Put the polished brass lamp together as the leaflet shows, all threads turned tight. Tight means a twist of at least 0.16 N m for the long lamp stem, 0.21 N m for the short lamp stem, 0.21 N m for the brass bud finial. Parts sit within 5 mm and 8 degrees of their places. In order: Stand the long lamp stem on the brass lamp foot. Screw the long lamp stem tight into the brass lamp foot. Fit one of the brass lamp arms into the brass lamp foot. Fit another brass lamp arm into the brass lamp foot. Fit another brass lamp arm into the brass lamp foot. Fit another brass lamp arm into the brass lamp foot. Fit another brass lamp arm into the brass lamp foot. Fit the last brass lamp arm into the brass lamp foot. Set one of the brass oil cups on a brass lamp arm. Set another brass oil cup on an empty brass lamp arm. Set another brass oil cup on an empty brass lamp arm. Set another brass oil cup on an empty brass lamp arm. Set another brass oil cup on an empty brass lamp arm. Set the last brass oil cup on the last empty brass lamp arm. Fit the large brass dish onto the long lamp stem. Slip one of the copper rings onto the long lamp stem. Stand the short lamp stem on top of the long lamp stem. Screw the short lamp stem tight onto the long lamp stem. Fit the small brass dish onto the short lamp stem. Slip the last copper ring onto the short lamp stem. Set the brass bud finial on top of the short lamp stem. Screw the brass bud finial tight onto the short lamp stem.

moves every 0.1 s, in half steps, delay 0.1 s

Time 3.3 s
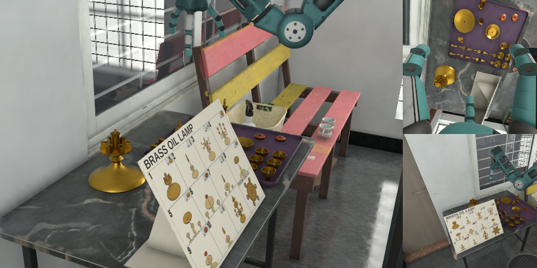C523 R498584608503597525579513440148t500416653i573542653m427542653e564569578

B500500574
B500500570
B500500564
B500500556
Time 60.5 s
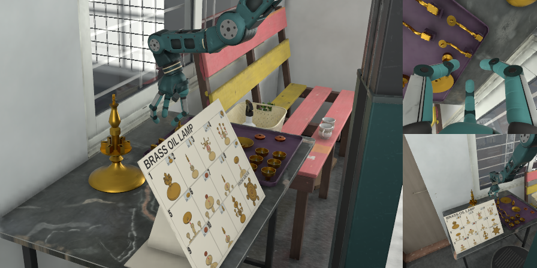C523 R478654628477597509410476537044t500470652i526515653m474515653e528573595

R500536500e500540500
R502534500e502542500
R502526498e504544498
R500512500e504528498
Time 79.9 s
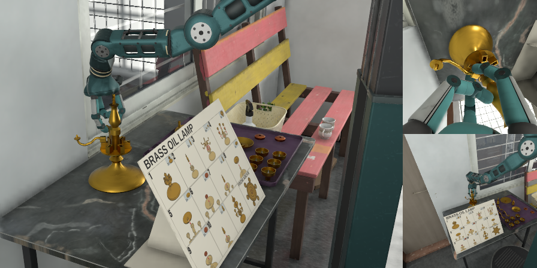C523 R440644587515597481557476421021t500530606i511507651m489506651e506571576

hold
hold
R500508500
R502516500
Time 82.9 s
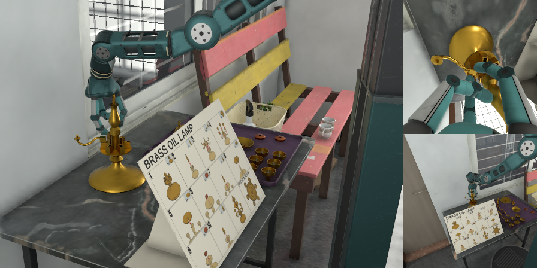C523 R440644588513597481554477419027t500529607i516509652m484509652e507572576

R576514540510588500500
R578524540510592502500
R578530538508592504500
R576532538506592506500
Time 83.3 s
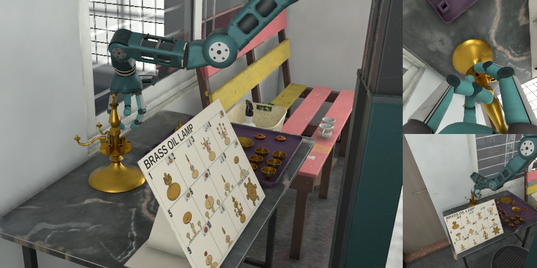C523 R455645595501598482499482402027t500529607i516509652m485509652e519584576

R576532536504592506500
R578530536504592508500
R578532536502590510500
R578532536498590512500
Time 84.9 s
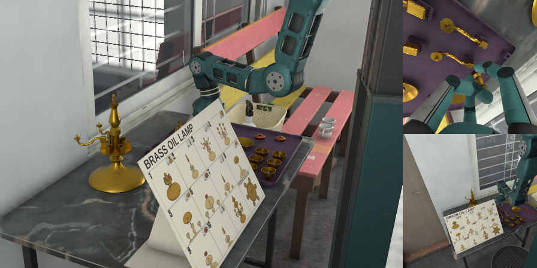C523 R501665618465593515415462537027t500529606i516509652m485509652e559601576

R502518502
R502526502
R500530502
R500526500
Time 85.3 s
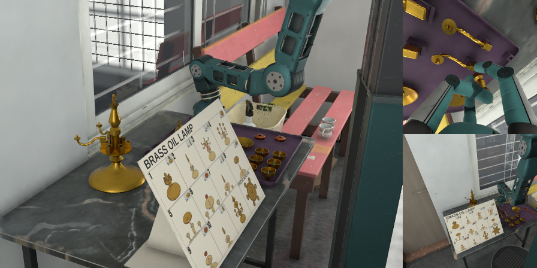C523 R502668618465593514415463537027t500529606i516509652m485509652e559601577

R500520500
hold
hold
hold
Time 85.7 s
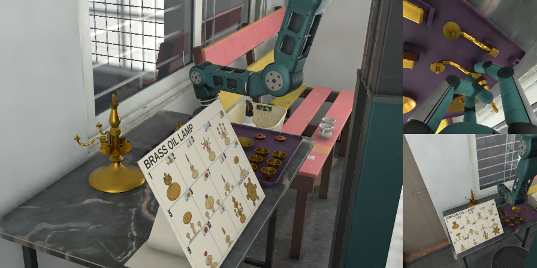C523 R502673618465593514415463537027t500530606i516509652m485509652e559601577

hold
hold
hold
Ri485491493m516491492
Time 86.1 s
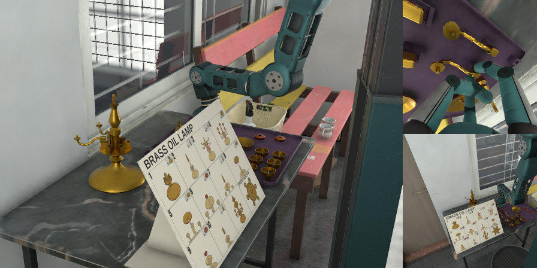C523 R502672618465593515415463537027t500529607i516509652m485509652e559601577

hold
Ri484491492m516491492
Ri483490490m517490490
hold
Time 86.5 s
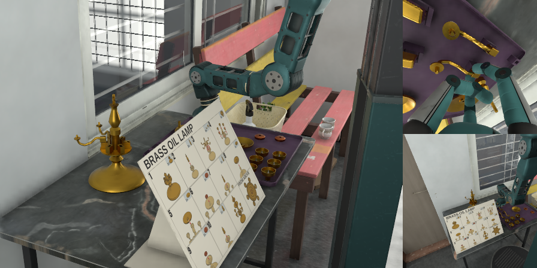C523 R501672618465593515415462537021t500529607i512507651m489506651e559601577

hold
Rt500500499
hold
Rt500500501
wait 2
R502482498
R500460498502502500500
R492428490506514512500
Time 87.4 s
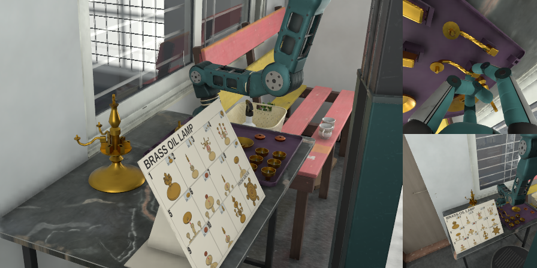C523 R502671618466593514415463537021t500529607i512507651m489506651e559601577

R482404480510530526500
R478386470508542536500
R478378464506550542500
R482376458502548544500
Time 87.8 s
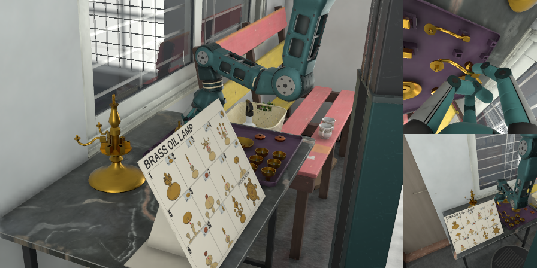C523 R498652614456585527430448550021t500530607i512507651m489506651e566603571

R488378452498544544500
R494380444494536542500
R498386432492528536500
R492410412488520528500
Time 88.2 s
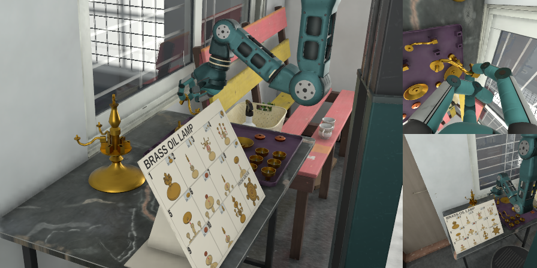C523 R496625604443570544469433567021t500530607i512507651m489506651e576603565

R478438396484514520500
R454470394478514510500
R428496400472514498500
R406526418472516484500
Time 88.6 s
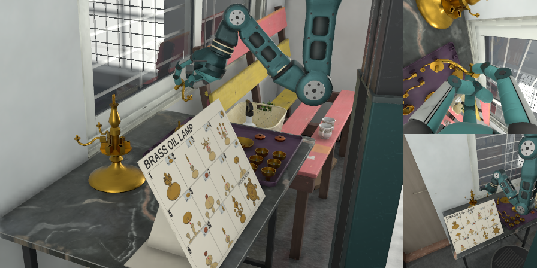C523 R491611584440566545488437577021t500529607i512507651m489506651e575603567

R392546438474520472500
R392552454476524464500
R400548462480526458500
R414540472484528458500
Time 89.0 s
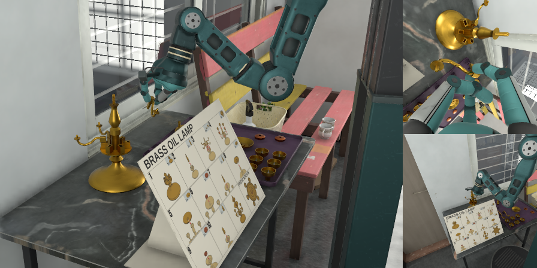C523 R471620570460583539491454588021t500530607i512507651m489506651e548599566

R426534480488532462500
R432532486490536468500
R434536496490544480500
R432542506492554492500
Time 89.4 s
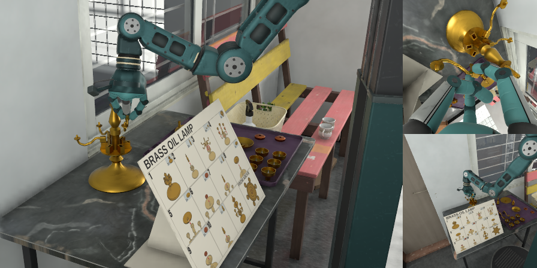C523 R456628565496593537501464593021t500529607i512507651m489506651e522586564

R438548512494554498500
R452550512494542502500
R470542510496528504500
R486522506498514506500
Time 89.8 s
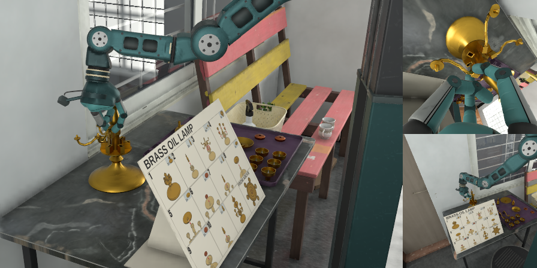C523 R444639567513594531533467588021t500530607i512507651m489506651e508574566

R496506502500504504500
hold
hold
R498504502498498502500
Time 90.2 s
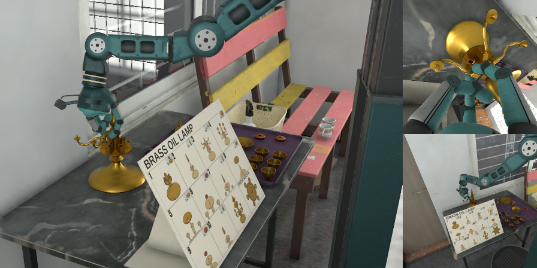C523 R442641567513595529539468586021t500530607i512507651m489506651e507573566

R496508502498496502500
R498508502498496500500
R500508500
R500510500
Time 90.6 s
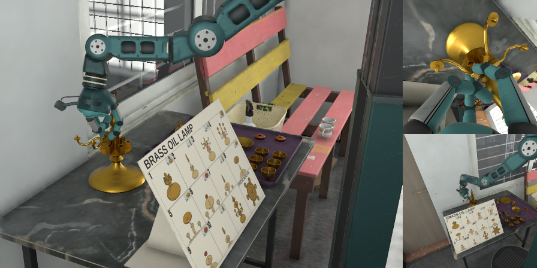C523 R442643568512595529537469588021t500529607i512507651m489506651e507573567

R500510500
hold
hold
hold
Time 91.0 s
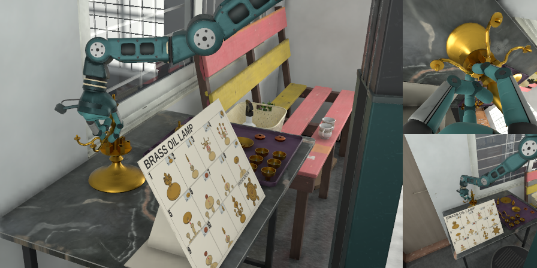C523 R442645568512595528537469588021t500530607i512507651m489506651e506572567

R500508500
R500516500
R500518500
R500514500
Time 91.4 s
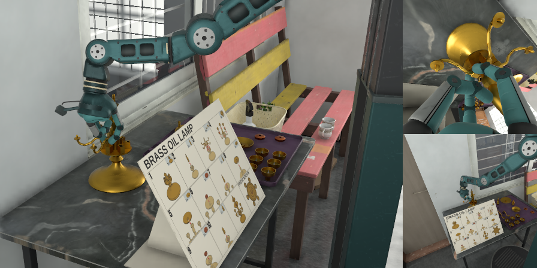C523 R442646568512595528537469588021t500529607i512507651m489506651e506572567

R500510500
hold
R500502500
hold
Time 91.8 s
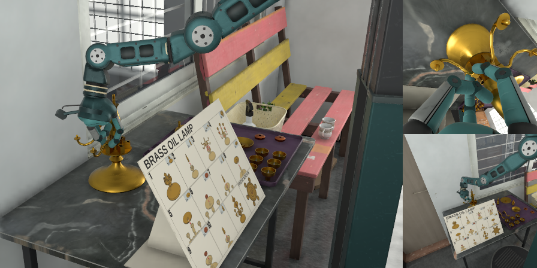C523 R442649568512595529537469588021t500530607i512507651m489506651e505571567

hold
Ri505503500m492505500
Ri508505500m491505499
Ri509505499m491505499
Rt500500499i506504500m494504500
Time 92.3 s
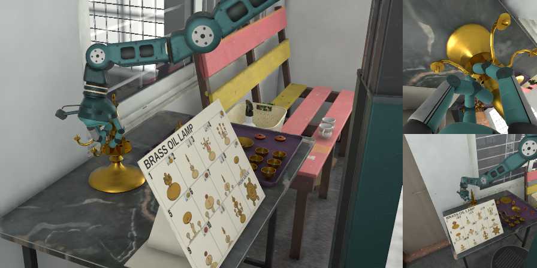C523 R442649567512595529537469588026t500530607i515509651m485508650e505571567

Rt500500498i499500501m500500502
Rt500500498i495497502m503498502
Ri491495501
Ri495497501
